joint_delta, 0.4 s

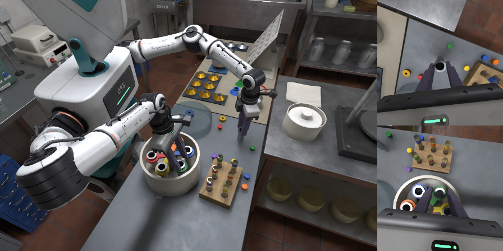R joints 127 35 -112 128 99 -75 97, 387 -131 1018, 26 -5 -96, -18 -98 0, 46. L joints 105 12 -118 56 117 -80 58, 592 120 960, -1 0 -100, 35 -94 0, 36. Torso joints 368. Base. Camera 537 -521 1654, -19 65 -73, 97 23 -4

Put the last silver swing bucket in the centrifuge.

R444491508284590450343491 L595554528684513479617495 B500500500
